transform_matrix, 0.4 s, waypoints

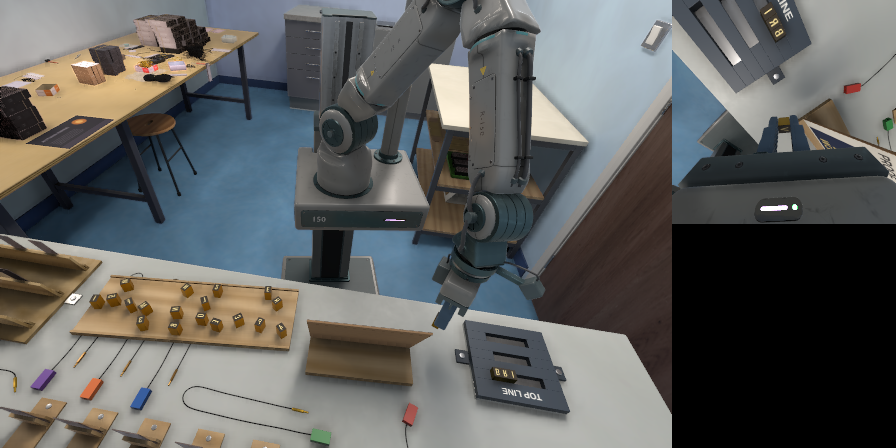R 487 154 882, 10 -8 -99, 79 -60 13, 16. Base. Camera 793 -91 1381, -74 8 -66, 6 100 6
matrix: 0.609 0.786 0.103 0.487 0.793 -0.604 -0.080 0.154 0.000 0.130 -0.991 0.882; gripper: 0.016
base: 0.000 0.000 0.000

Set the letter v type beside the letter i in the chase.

matrix: 0.320 0.935 0.152 0.546 0.947 -0.317 -0.047 0.254 0.005 0.159 -0.987 0.874; gripper: 0.000
